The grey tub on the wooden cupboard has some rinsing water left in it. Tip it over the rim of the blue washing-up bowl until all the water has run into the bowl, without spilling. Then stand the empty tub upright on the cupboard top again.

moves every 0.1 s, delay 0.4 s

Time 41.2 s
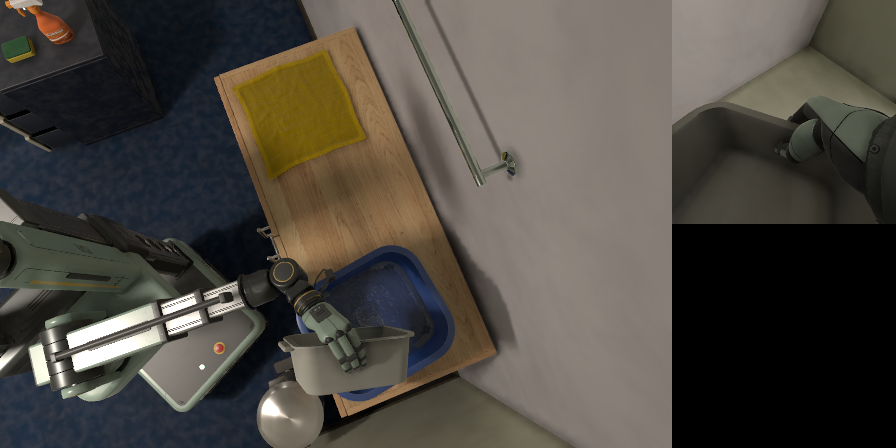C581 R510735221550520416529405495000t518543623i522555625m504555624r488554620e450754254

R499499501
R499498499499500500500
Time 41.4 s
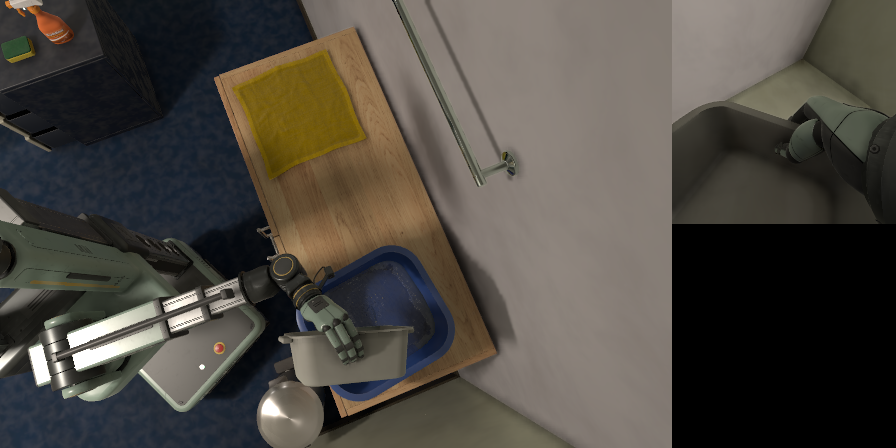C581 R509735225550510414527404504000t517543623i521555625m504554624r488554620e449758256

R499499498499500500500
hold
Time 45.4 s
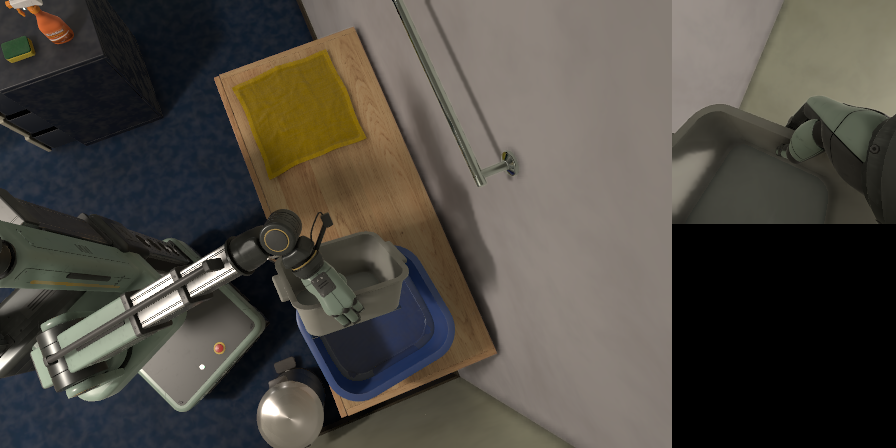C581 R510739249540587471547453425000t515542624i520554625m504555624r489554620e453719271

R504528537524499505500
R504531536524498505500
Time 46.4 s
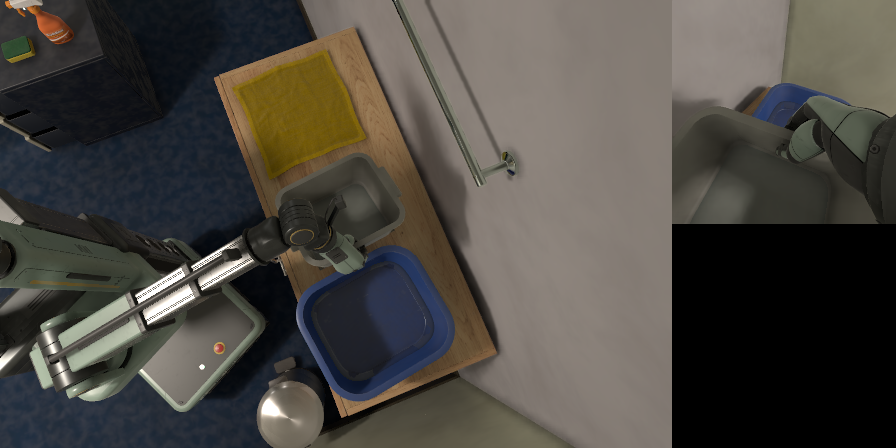C581 R512765283527590534553516417000t515542624i521554625m504555624r489555620e460724276

R502564525
R501563515
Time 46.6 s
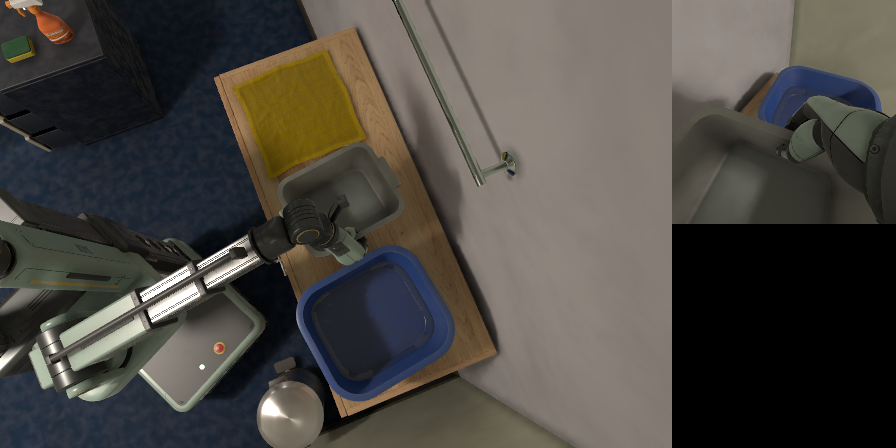C581 R513773291525586544553526419000t515542624i521554624m504556624r489555620e461731277

R500559507t503533482i498477487m500495498r500495498
R499550502
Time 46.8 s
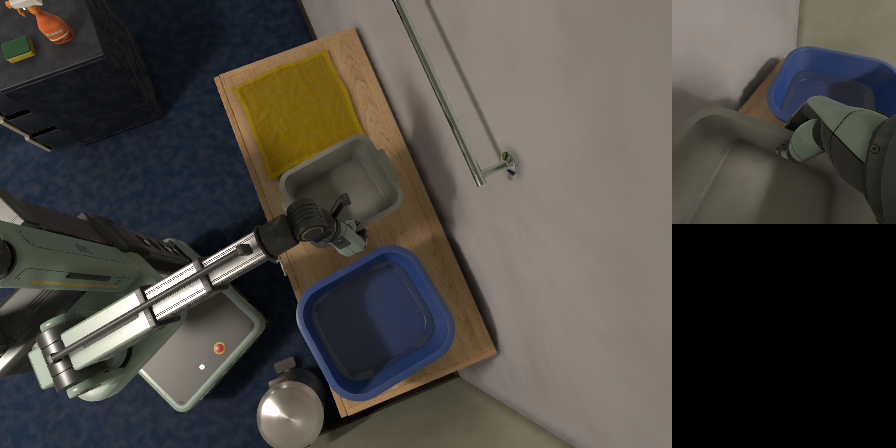C581 R513782297523583551552533422000t515542624i521554624m504556624r489555620e463739280

R499540499
R499529499
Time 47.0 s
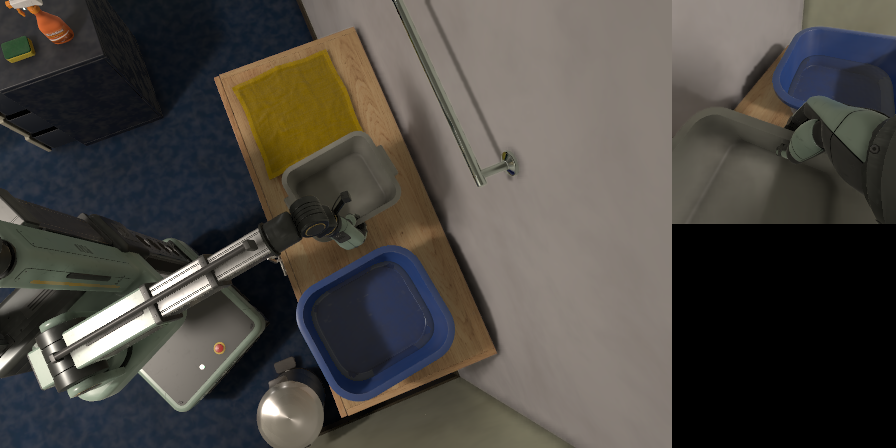C581 R514793303523581553553536423000t515542624i521554624m504556624r489555620e463748283

R500521498
R500513499
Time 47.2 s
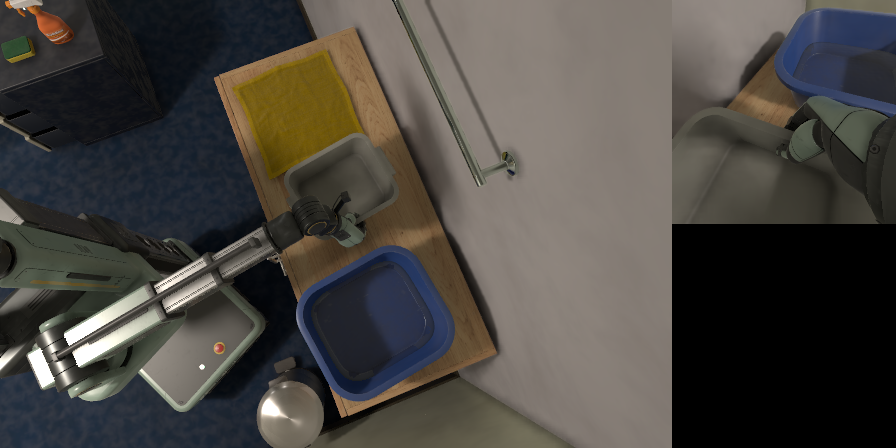C581 R514804305523581554553536423000t515542624i521554624m504556624r488555620e463757284

R500508499
R500504499
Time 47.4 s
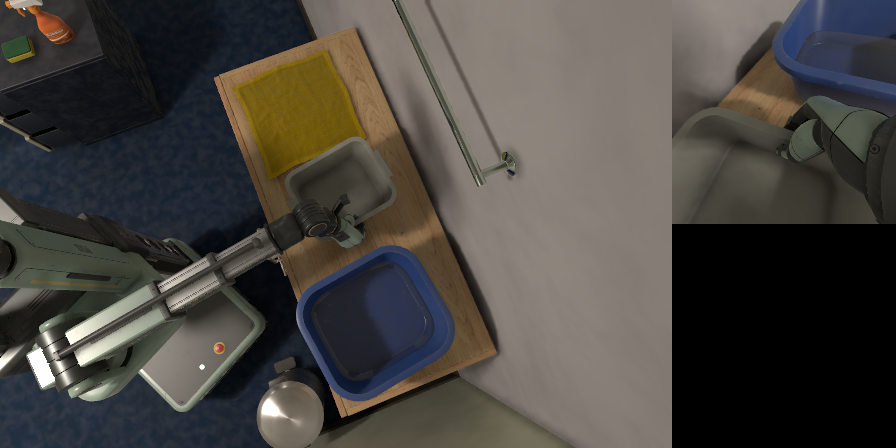C581 R514812305523581554553536423000t515542624i522553624m504556624r488555620e463763285

hold
hold
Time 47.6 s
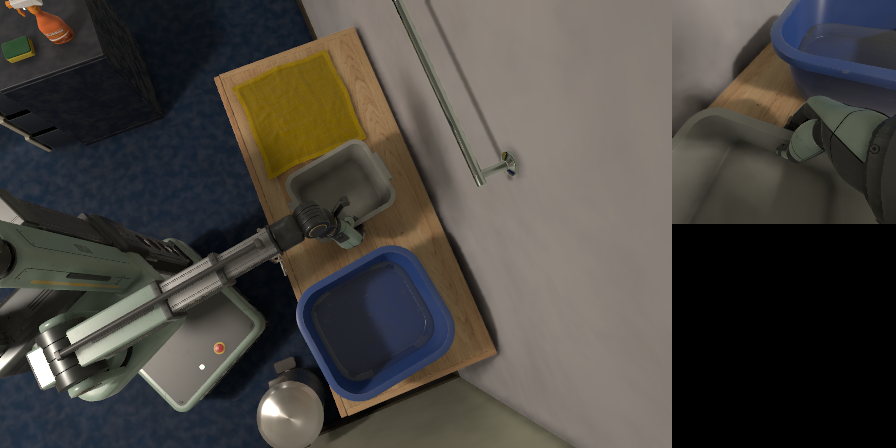C581 R514816305523581554553536423000t515542624i522553624m504556624r488555620e463767285

R500501499t502526488i498483492m500497499r500497498
Rt500509497i499494498m500499500r500499500
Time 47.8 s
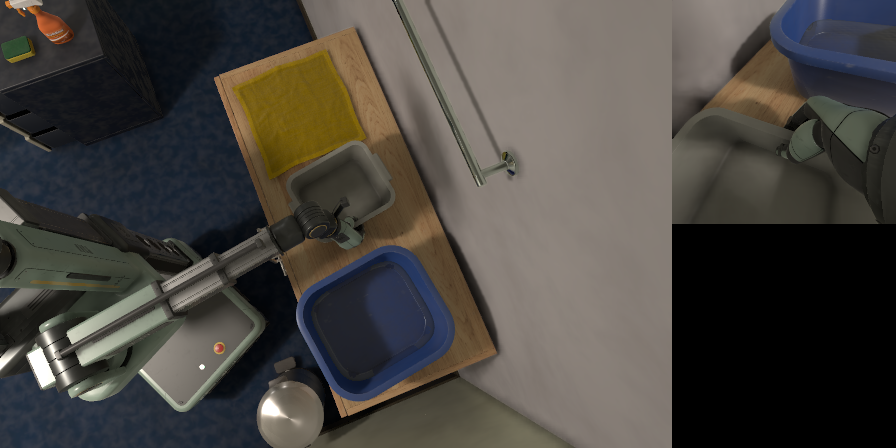C581 R514818305523581554553536423000t515542624i522553624m504556624r488555620e463769285

Rt499500500i500501500m500501500r500501500
Rt500500499
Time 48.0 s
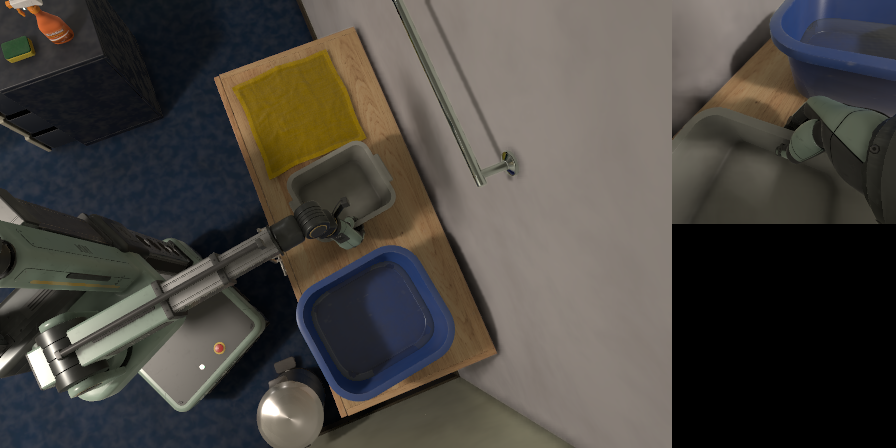C581 R514818305523581554553536423000t515542624i522553624m504555624r488555620e463769285

Rt500501499i500501500m500502500r500502500
Rt500501499i500501500
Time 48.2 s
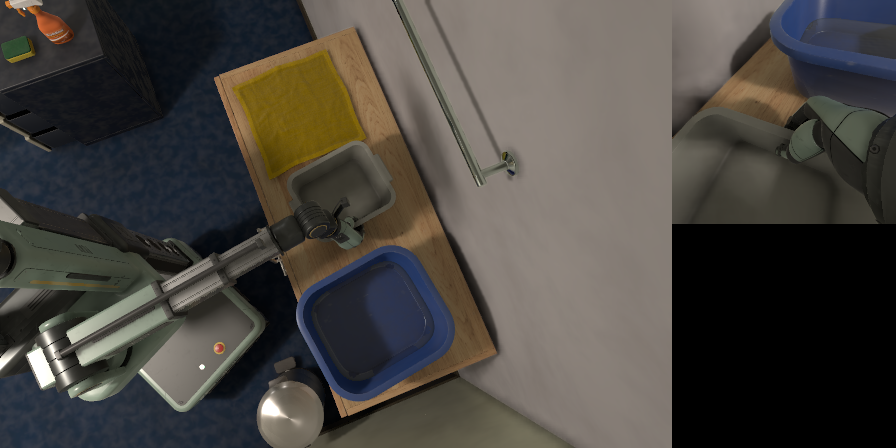C581 R514818305523581554553536423000t515541624i522553624m504555624r488554619e463769285

R500499498t500499500i500504500m500504500r500504501
Rt499492500i500509500m500507500r500508501
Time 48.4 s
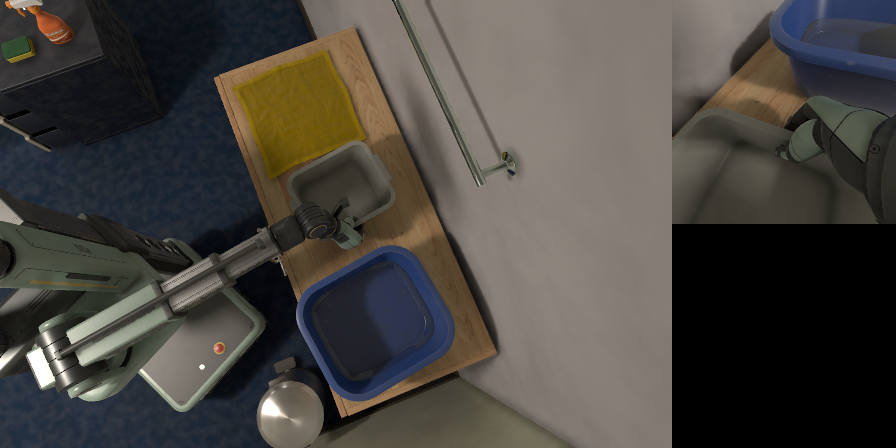C581 R514818305523581554553536423000t515539625i521554625m504555624r488555620e463769285

Rt499487500i500512501m500510501r500512501
R501498497t499486500i500512501m500512501r500512501
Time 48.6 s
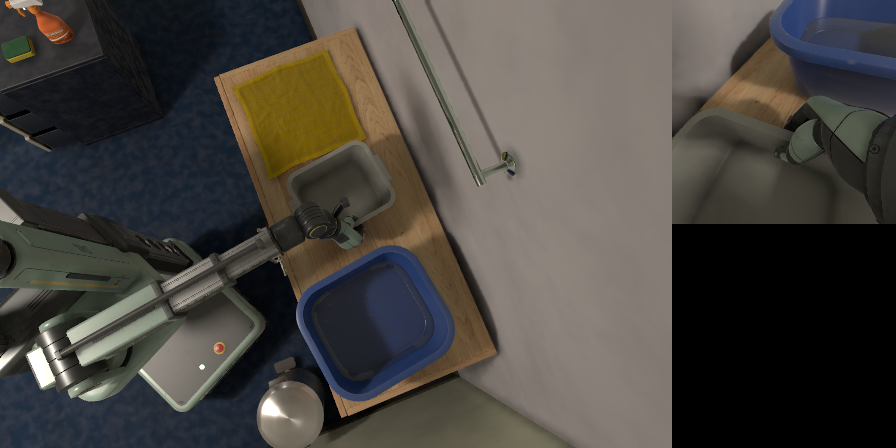C581 R514819305523581554553536423002t516538624i522554624m504556624r488555619e463769285

R500495496t500488500i500512501m500512501r500513501
R498490494t500490500i500511500m500512500r500512501
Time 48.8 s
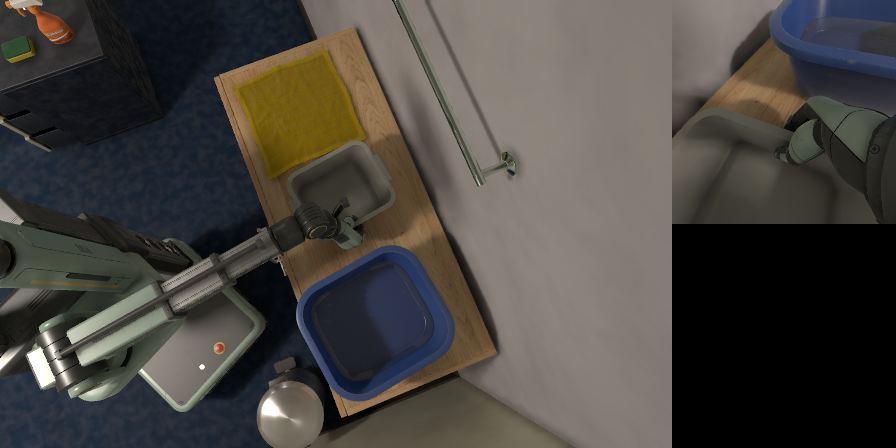C581 R514819305523581554553536423004t516538624i522556624m504558624r488557620e463769284

R494482492t500490500i499511500m500511500r500512500
R490474490t500489500i499511500m500511500r500512500
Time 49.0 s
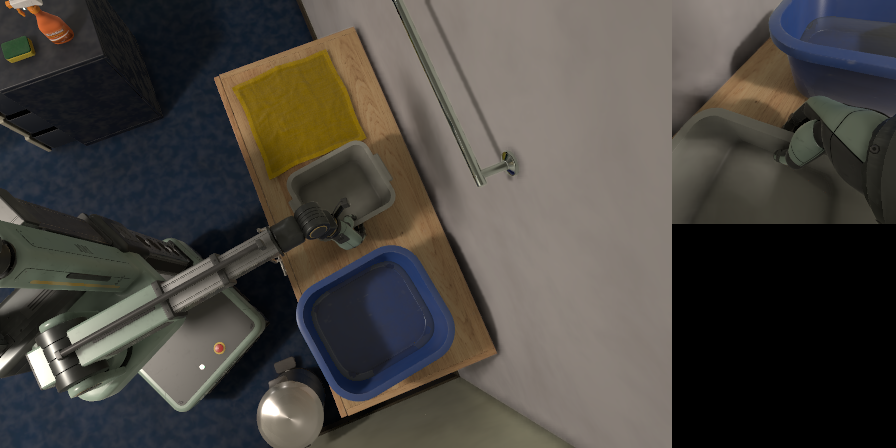C581 R514819305523581554553536423017t515531624i522563625m504564624r488564620e463769284

R485463487t500488500i500511500m500511500r500511500
R480454484t500490500i500509500m500509500r500509500
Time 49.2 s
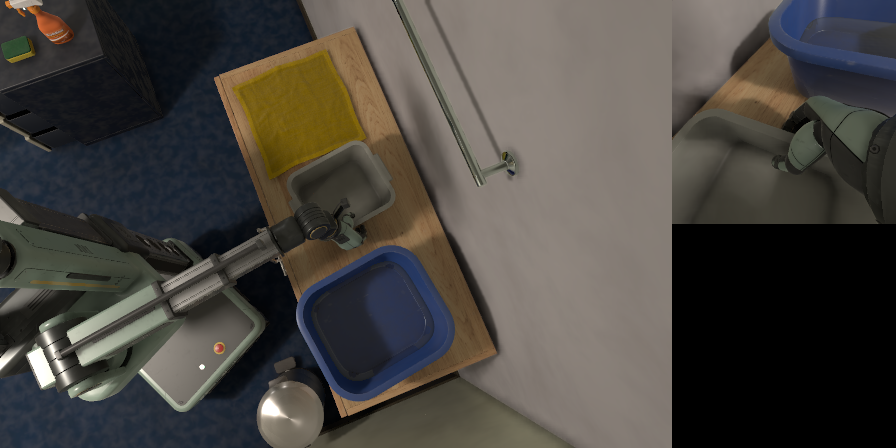C581 R514818304523581554553536423033t515523624i522570625m504572625r488572621e463769284

R475447482i500504500m500504500r500504500
R471444480r499500500
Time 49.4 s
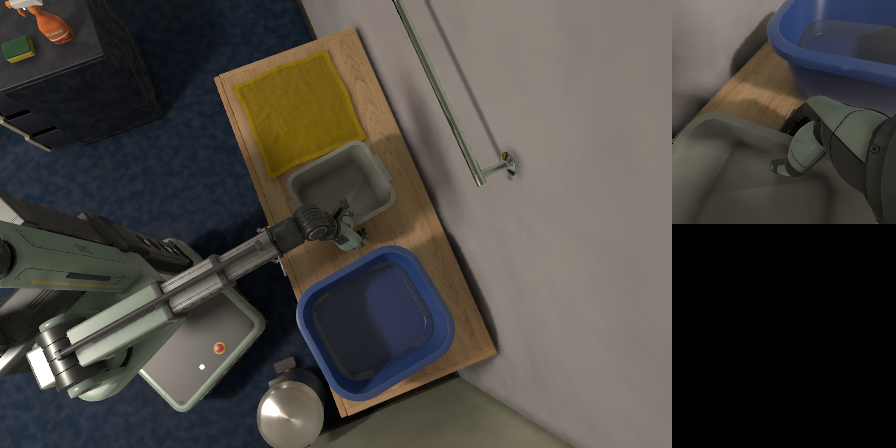C581 R513816303523581554553536423046t515517624i521578625m504579625r488580622e462767283

R469446479m500499500
R468451479
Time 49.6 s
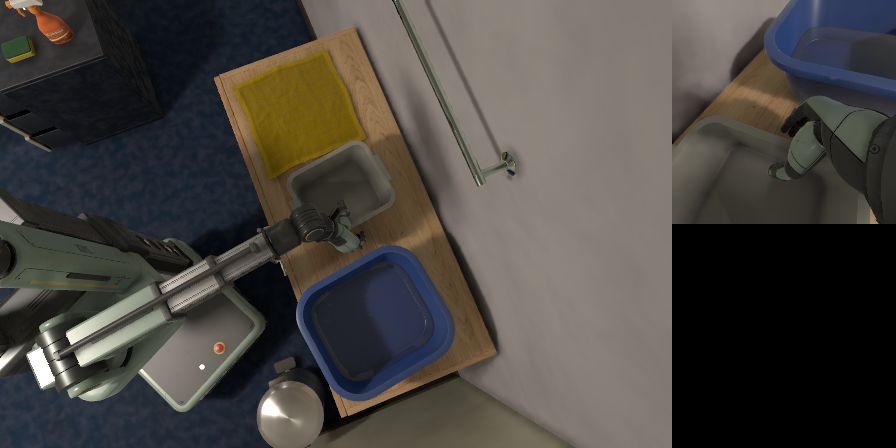C581 R511811302523581554553536423060t515510624i521585626m504586625r488587622e460763282

R470460481r500499500
R474469484
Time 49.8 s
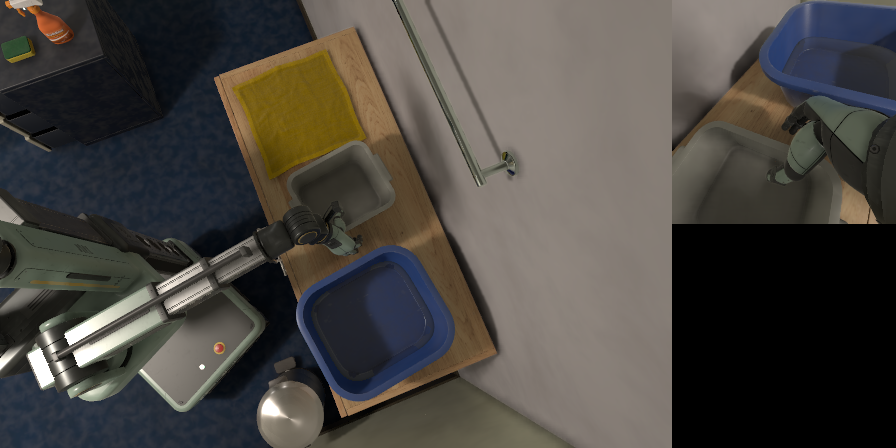C581 R507803299523581554553536423070t514505624i521589626m504590625r488592622e456756279

R481478488
R487486491
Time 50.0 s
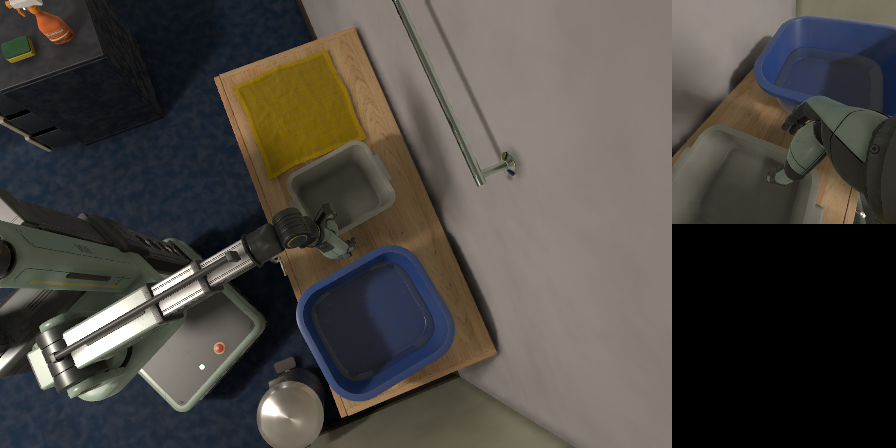C581 R502793296523581554553536423070t514504624i521589626m504590625r487591622e452748276

hold
R497496497
